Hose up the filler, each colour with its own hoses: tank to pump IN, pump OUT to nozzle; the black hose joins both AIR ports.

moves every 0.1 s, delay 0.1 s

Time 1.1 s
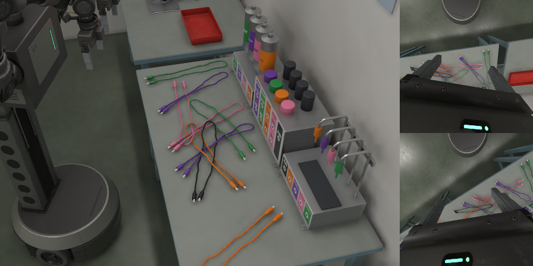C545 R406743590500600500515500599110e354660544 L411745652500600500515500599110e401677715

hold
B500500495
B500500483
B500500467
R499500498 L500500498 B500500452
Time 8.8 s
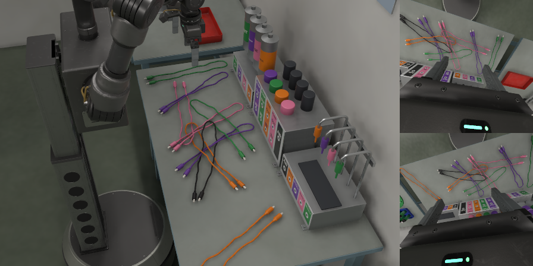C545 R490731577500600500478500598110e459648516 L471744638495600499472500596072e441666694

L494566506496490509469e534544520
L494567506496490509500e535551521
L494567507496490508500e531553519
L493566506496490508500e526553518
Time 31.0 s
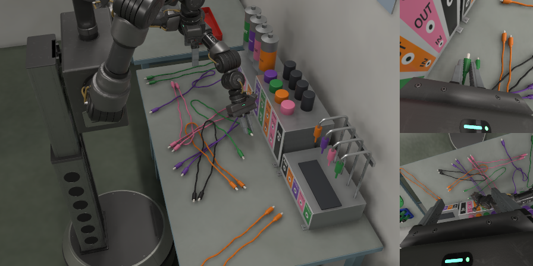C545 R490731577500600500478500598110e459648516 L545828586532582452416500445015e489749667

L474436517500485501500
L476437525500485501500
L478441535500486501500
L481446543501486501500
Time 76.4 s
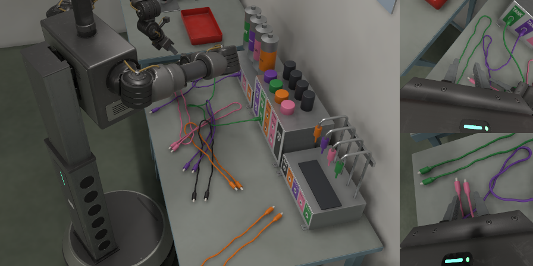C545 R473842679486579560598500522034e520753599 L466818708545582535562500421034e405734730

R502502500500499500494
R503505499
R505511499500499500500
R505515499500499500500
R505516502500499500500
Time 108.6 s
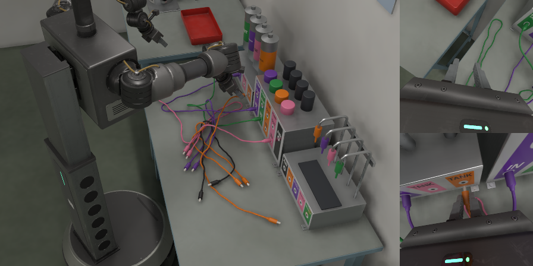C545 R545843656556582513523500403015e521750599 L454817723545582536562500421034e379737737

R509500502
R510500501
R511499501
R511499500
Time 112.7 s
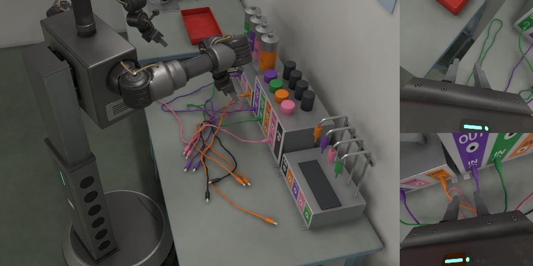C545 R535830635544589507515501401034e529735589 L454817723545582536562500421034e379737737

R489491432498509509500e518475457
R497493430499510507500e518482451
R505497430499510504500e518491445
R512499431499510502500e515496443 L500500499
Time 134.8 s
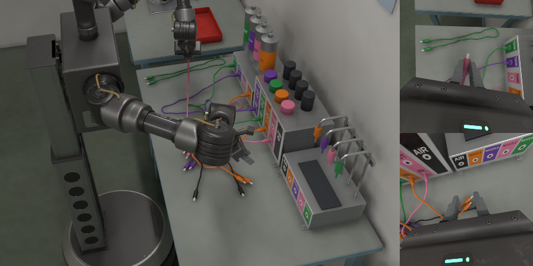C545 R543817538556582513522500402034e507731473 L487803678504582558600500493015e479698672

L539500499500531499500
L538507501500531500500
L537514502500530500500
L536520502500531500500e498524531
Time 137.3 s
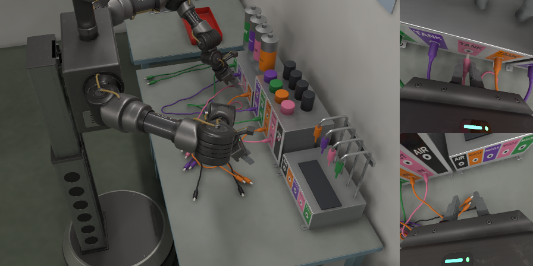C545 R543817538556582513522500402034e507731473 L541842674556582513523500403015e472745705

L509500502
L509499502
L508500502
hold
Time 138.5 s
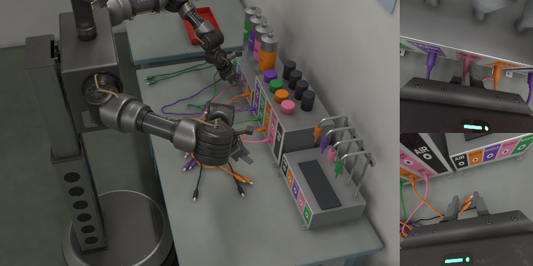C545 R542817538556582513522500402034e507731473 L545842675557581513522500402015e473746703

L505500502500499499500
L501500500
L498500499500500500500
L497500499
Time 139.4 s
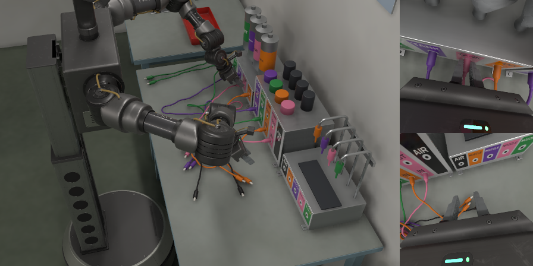C545 R543817538556582513522500402034e507731473 L545842675557581513523500403015e473746704

hold
L499500500
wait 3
L500500500
hold
hold
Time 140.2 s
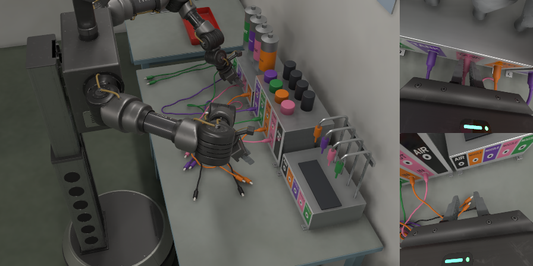C545 R543817538556582513522500402034e507731473 L545842675557581513523500403015e473746704

hold
hold
L500500500500500500515
hold
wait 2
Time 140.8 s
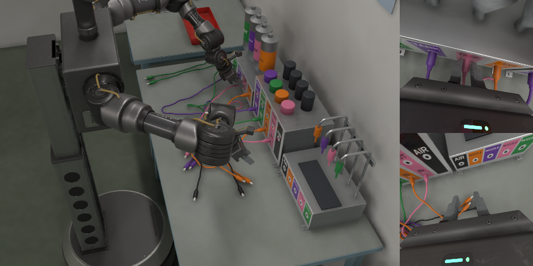C545 R543817538556582513522500402034e507731473 L546842675557581513523500403030e473746703

hold
hold
R500501500500502500500 L498497499
R499504501500505500500 L494492498499500501500
R498508503500511501500 L487483497
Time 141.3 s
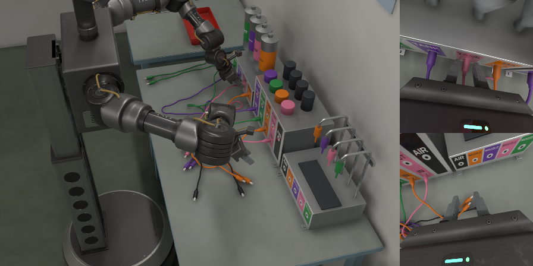C545 R543818538556582512520500402034e507731474 L545842675557581513523500403030e473746704

R497514505500518502500 L476472495
R497518507500524502500 L466464493500500500504
R496521508500529502500e523504569 L458461491e489469514
R496522509500531502500e519499575 L455463490500500501500
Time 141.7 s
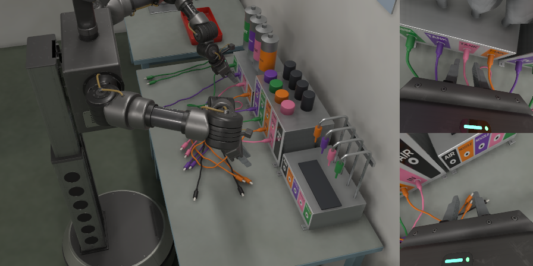C545 R542824540555583498494501400034e514732488 L535830673556582513523499403030e469739708

R496523508500532502500e513500572 L458469491
R496523508500532502500e507502565 L467477493
R495523508501532503500e504510552 L478485495
R496522507501530502500e500509543 L488492497e501493498
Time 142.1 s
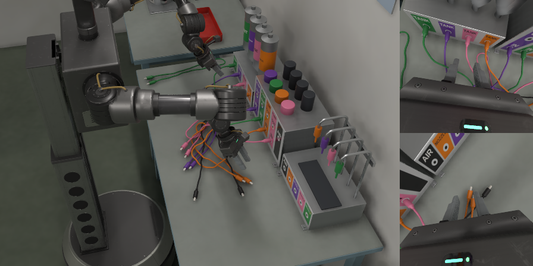C545 R540834544545585473448500415034e520733521 L519818669556582512522499403034e466727711

R496519506501526502500e499511533 L494497498
R497514505501520501500e500509523
R498509504501513501500 L500499500
R499506502501507501500 L500500500
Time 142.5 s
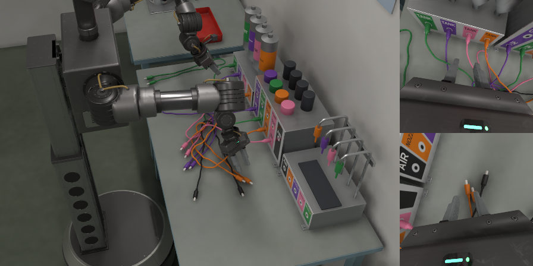C545 R539840546534586462425500434034e520737531 L517817669556582513523500403034e466726711

hold
R499501500500501500500
hold
hold
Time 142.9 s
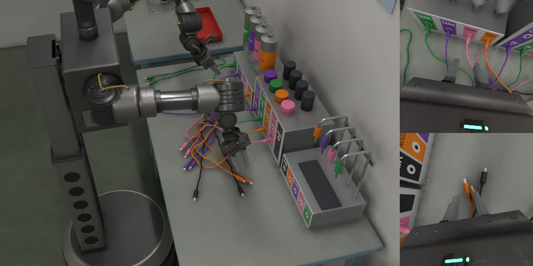C545 R539841546532587462423500436034e520738531 L517817669556582513523500403034e466726711

R503500497499499499491
R506502494498499498500
R510504489497499497500
R512506485496500496500
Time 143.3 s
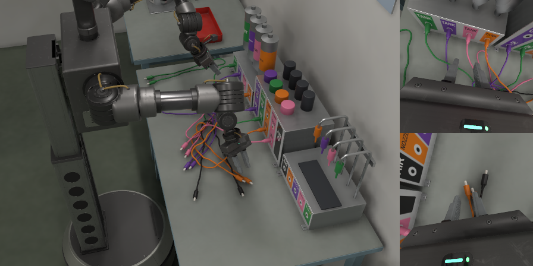C545 R540842545534585460424500435025e520739531 L517817669556582513523500403034e466726711

R513508483495500496500
R513510484495499496500
R511513487496499497500
R508516491498499497500
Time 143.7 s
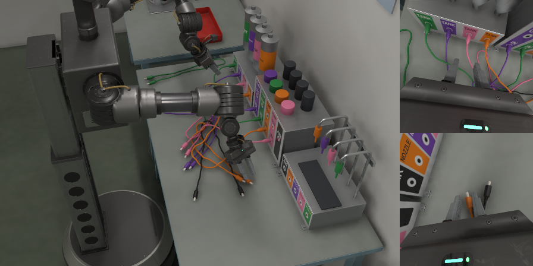C545 R545845538539581455424500435025e520742531 L517817669556582513523500403034e466726711

R505516494
R503514496
R501510498500500500500
R501506500
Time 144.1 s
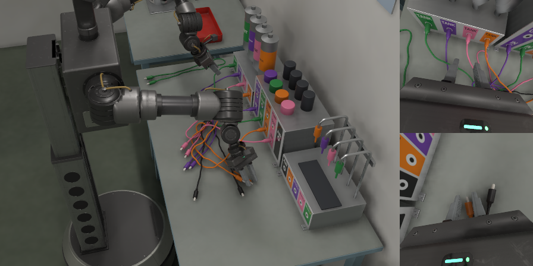C545 R547852536540579454425500434025e519749531 L517817669556582513523500403034e466726711

R504503503500496500500
R507501506500493500500
R509500508500492500500
R507499508500493500500
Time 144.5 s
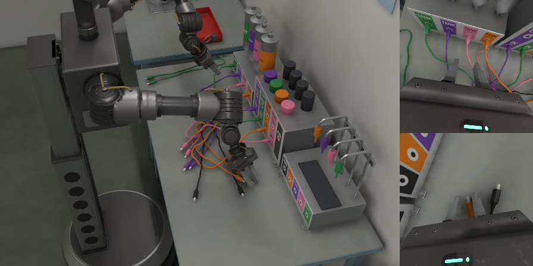C545 R549853537543579457429500430025e519749531 L517817669556582513523500403034e466726711

R501500509500495500500e500504497
R494500511e499507501
R490501511
R491499511
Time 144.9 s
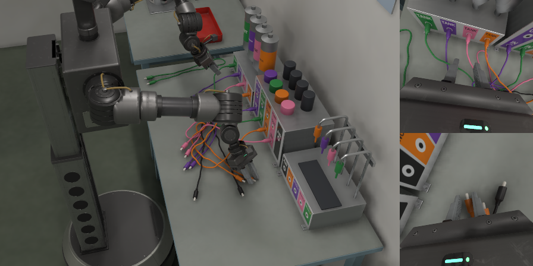C545 R549853541545579459433500426025e519750531 L517817669556582513523500403034e466726711

R494500507
hold
hold
R500500500500500500475
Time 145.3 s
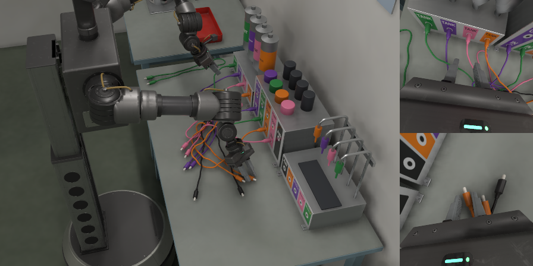C545 R547853544545579459433500426025e518751534 L517817669556582513523500403034e466726711

hold
hold
hold
hold
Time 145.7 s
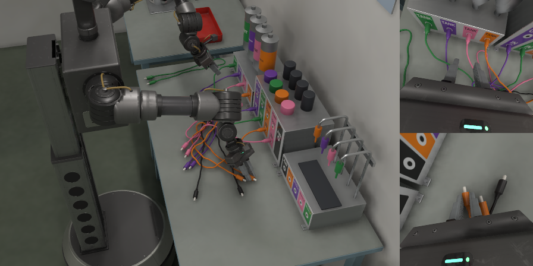C545 R547853544545579459433500426015e518751534 L517817669556582513523500403034e466726711

hold
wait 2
R499493500
R500484499500499500500
R502469497500495501500
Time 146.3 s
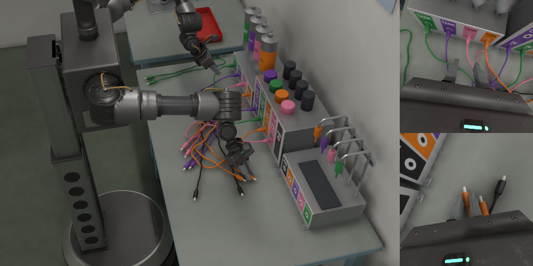C545 R547850544545579459433500426015e519749533 L517817669556582513523500403034e466726711

R505459494501490501500
R509459489501482502500
R511466485502476503500
R512474483502472504500e496473432
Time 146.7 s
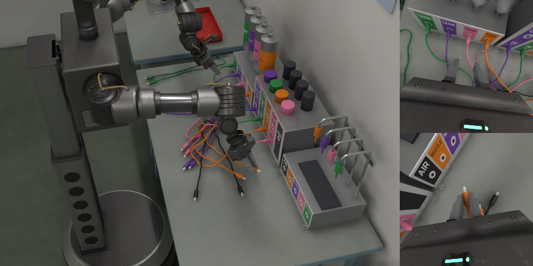C545 R550835540551581471451500413015e520734519 L517817669556582512523500403034e466726711

R513480484502472504500e490488423
R513486484501471504500e483504417
R513492483501471504500e477512419
R515498483501471503500e474511430
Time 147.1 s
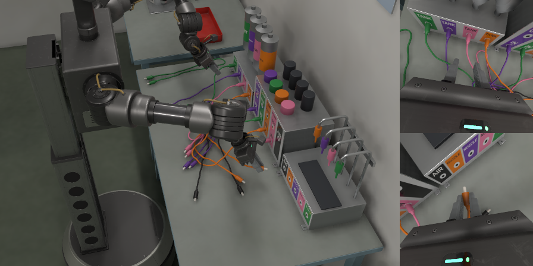C545 R555829534553585493488499401015e514733489 L517817669556582513523500403034e466726711

R517504484501472503500
R523515489500477502500
R528525494500484501500
R526529499500491501500
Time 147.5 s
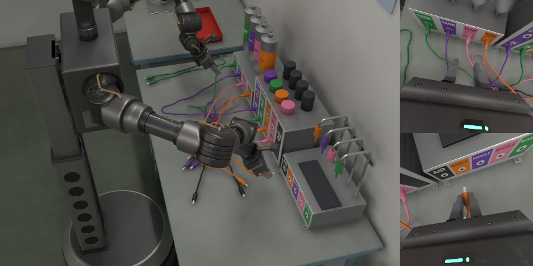C545 R563833530550586510519500402015e509737475 L517817669556582513523500403034e466726711

R520528501
R513521502
R507514500
R503507499
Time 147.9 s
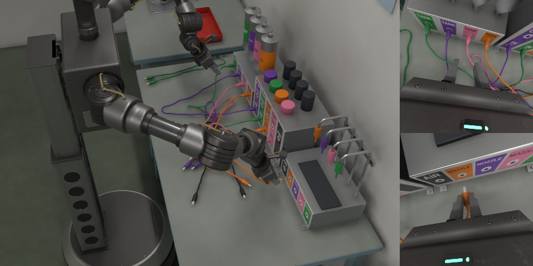C545 R569842531549587511522501402015e510743479 L517817669556582513523500403034e466726711

hold
hold
hold
hold
R509501501
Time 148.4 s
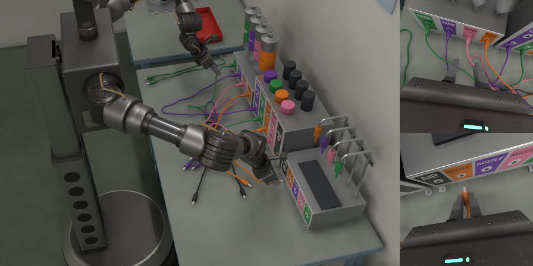C545 R569842531549587512522501402015e510744479 L517817669556582513523500403034e466726711

R517501504
R517501504
R512501502
R509501501
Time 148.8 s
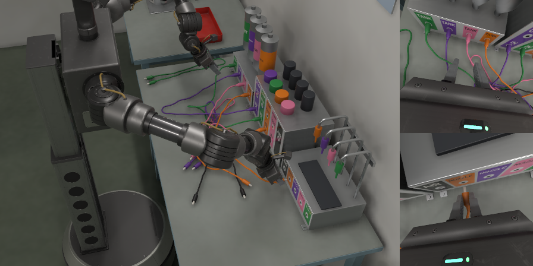C545 R574843532548587512522501402015e512744482 L517817669556582513523500403034e466726711

R509500501
R509500502
R511500502
R511500502
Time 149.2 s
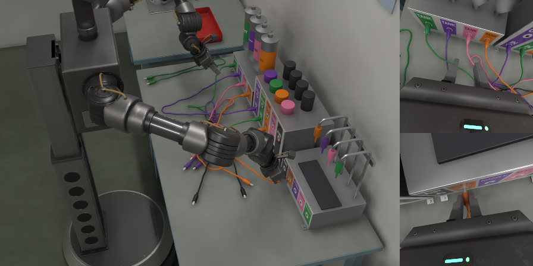C545 R576843532548587511522500402015e513745485 L517817669556582513522500403034e466726711

R509500502
hold
hold
R510500502500500497500
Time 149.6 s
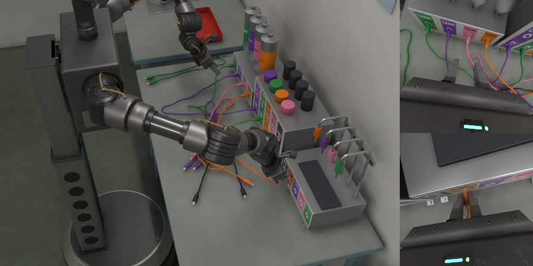C545 R577843533548587511522500402015e513745486 L517817669556582513522500403034e466726711

R514500503500500496500
R517500504501500496500
R519500505501500496500
R519500505502500495500e502500505
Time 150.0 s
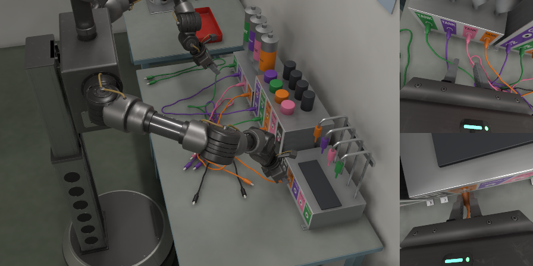C545 R578843533548587511522500403015e513746486 L516817669556582513522500403034e466726711

Re501500503
R514499504501500496500
R510499502500500498500 L504502501
R506499501500500499500
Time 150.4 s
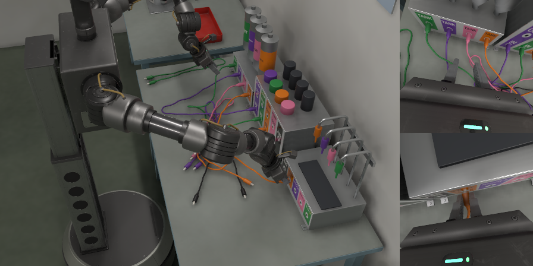C545 R578843533549587511522500403015e513745487 L516817669556582513522500403034e466726711

R503500500500500500500
R502500500 L501501500
hold
hold
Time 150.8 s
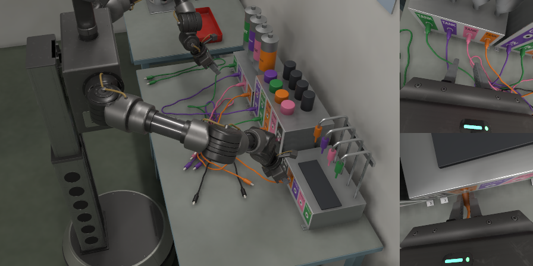C545 R578843533548587511522499403015e514745486 L517817669556582513523500403034e466726712

R502500500 L501500499
hold
R505500500501500498500
R508500501501500496500
R513500503501500494500 L500500500
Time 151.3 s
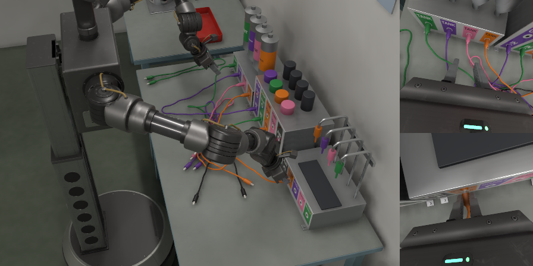C545 R578843533549587511522500403015e513745486 L517817669556582513523500403034e466726711

R516500504502500493500
R519500504
R520500504
R520500505500500498500 L504503501
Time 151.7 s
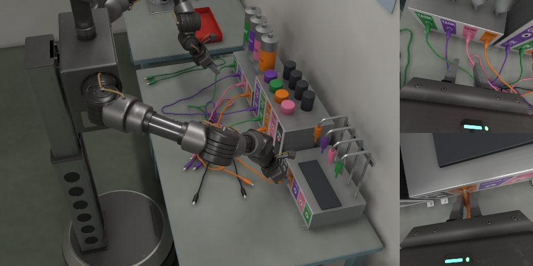C545 R578843533551585512523500403015e513746486 L516816668556582513522500403034e466726711

R520499505500501500500
R520499506500501501500 L504503502
R519499505500500501500
R515499504
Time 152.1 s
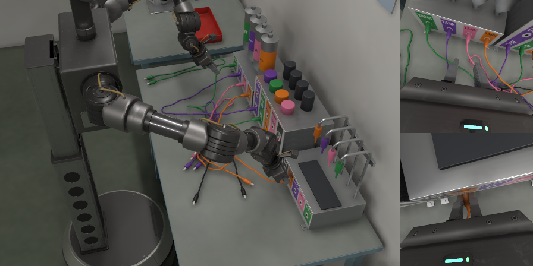C545 R579843533547588510522500402015e514745488 L516817669556582513522500403034e466726711

R510499502501500496500
R504500500 L504502499
R500500499
R498500499
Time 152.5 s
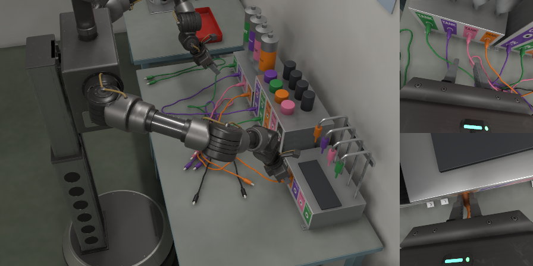C545 R579843533546588510522499403015e514745488 L517817669556582513523500403034e466726712

hold
R498500498 L500500499
hold
hold
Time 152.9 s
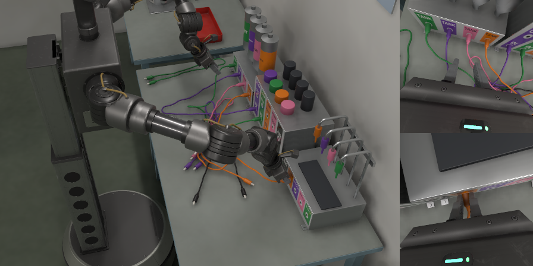C545 R579843533548587511522500403015e514745487 L517817669556582513523500403034e466726711

R499499500500500500500 B500500500
hold
hold
hold
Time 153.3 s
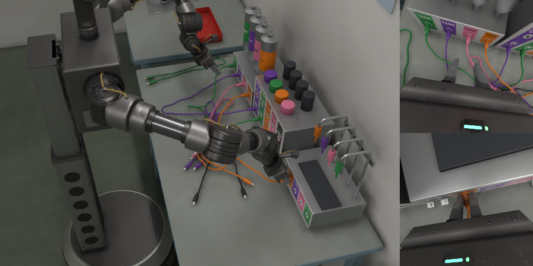C545 R579843533548587511522500402015e514745487 L517817669556582513523500403034e466726711

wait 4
R500499500500500500515
hold
hold
hold
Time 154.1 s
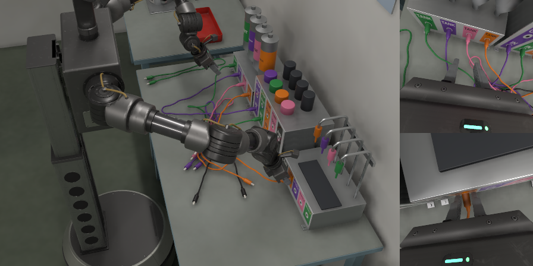C545 R579843533548587511522500402030e514745487 L517817669556582513523500403034e466726711

hold
R497496500500500499500
R493489499501500499500
R483482500501505499500
R470478503501513498504
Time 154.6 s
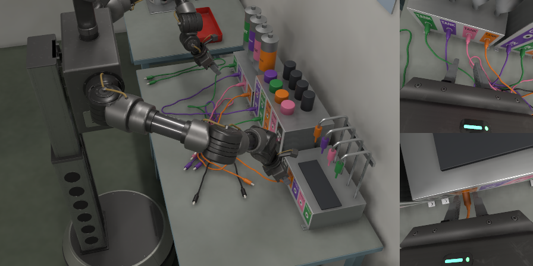C545 R578841533549587511522500402030e513744485 L517817669556582513523500403034e466726711

R459481508500521498500
R456487512500527498500
R455494516500531497500e516499543
R456498516499532497500
